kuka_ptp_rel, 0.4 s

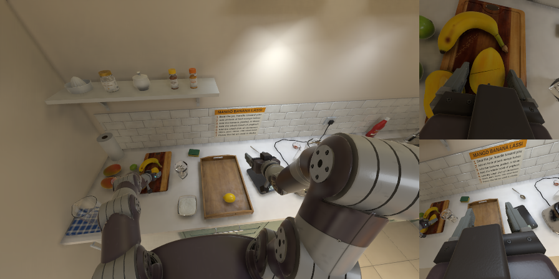R joints 24 -6 17 147 -32 -43 13, 422 -261 1374, 88 0 -47, 0 -100 -1, 71. L joints 21 89 17 44 -49 -21 31, 654 354 962, 72 -1 -70, -2 -100 0, 87. Torso joints 990. Base. Head -6 43. Camera 25 -8 1871, 73 -7 -68, -10 -99 0

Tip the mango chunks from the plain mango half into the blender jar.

L: PTP_REL {A1 0.10, A2 1.35, A3 -0.72, A4 -0.79, A5 -0.51, A6 0.08, A7 0.44}
